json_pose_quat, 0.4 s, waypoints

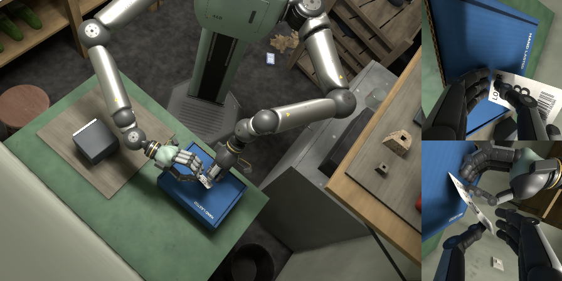R 672 15 177, 25 97 -8, -47 20 86, 14, tips 0 -17 145, 23 15 147, 0 15 146, -23 15 146. L 640 77 104, 48 -24 -85, 75 -39 53, 6, tips 0 12 145, 23 -12 147, 0 -11 147, -23 -12 146. Base. Camera 1019 -38 1197, -43 7 -90, -21 96 17
{"right": {"position": [0.672, 0.015, 0.177], "rotation": [0.258, -0.104, 0.729, 0.626], "gripper": 0.014, "thumb": [0.000, -0.017, 0.145], "index": [0.023, 0.015, 0.147], "middle": [0.000, 0.015, 0.146], "ring": [-0.023, 0.015, 0.146]}, "left": {"position": [0.640, 0.077, 0.104], "rotation": [0.235, 0.819, 0.502, 0.147], "gripper": 0.006, "thumb": [0.000, 0.012, 0.145], "index": [0.023, -0.012, 0.147], "middle": [0.000, -0.011, 0.147], "ring": [-0.023, -0.012, 0.146]}, "base": [0.000, 0.000, 0.000]}

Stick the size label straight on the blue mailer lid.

{"right": {"position": [0.673, 0.013, 0.178], "rotation": [0.256, -0.105, 0.729, 0.626], "gripper": 0.010, "thumb": [0.000, -0.014, 0.144], "index": [0.023, 0.014, 0.146], "middle": [0.000, 0.014, 0.146], "ring": [-0.023, 0.014, 0.146]}, "left": {"position": [0.640, 0.077, 0.096], "rotation": [0.231, 0.821, 0.502, 0.146], "gripper": 0.014, "thumb": [0.000, 0.013, 0.145], "index": [0.023, -0.014, 0.148], "middle": [0.000, -0.019, 0.149], "ring": [-0.023, -0.021, 0.149]}}
